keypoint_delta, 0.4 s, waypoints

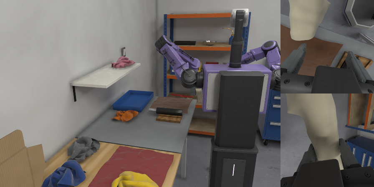R 568 597 1748, 8 87 49, 15 -50 85, 52. L 379 580 1725, 0 100 0, -16 0 -99, 94. Base. Camera 732, -1 32 95, 100 3 0

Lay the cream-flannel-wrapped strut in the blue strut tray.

R499497499503495507500504492 L499500500502499499502500499 B500500489
